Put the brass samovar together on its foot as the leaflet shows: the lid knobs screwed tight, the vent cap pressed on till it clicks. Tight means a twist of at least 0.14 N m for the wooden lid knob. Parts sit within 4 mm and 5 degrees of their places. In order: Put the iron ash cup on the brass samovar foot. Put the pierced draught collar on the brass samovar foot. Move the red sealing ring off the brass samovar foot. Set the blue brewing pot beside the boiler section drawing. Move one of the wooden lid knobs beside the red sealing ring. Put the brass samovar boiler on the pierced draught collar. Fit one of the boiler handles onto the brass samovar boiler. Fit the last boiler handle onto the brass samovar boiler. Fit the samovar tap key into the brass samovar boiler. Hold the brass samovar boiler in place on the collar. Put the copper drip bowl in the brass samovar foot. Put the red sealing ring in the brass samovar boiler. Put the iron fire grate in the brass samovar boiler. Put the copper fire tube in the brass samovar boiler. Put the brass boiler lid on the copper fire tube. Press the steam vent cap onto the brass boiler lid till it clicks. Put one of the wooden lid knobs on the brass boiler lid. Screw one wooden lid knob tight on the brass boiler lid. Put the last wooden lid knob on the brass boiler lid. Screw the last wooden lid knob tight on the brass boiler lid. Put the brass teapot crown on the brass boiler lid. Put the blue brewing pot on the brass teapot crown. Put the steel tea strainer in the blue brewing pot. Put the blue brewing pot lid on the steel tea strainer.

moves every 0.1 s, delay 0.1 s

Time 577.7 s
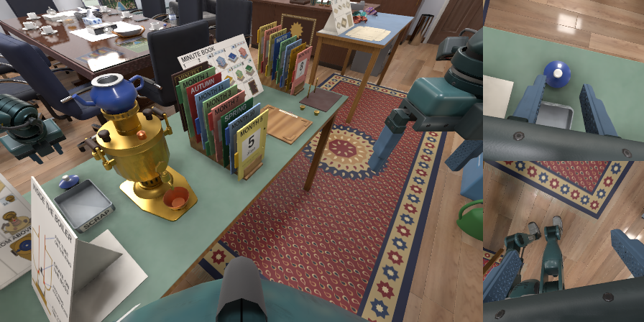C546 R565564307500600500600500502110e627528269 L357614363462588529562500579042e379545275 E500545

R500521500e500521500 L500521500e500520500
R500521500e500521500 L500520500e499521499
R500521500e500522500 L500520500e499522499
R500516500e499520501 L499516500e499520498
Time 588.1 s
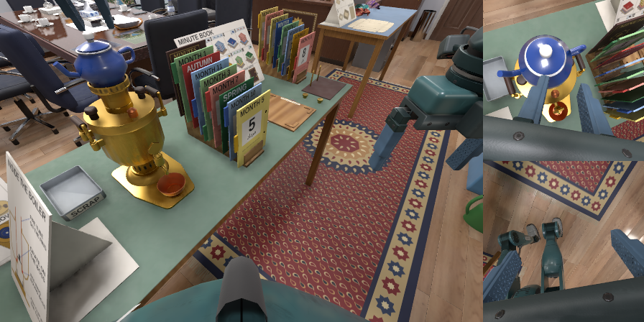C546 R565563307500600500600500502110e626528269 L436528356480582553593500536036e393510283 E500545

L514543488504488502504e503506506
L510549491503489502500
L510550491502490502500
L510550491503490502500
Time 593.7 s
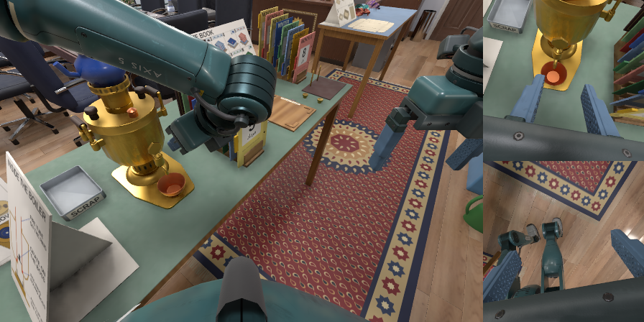C546 R565563307500600500600500502110e627528269 L470570332444569545562500578046e434501298 E500545

done
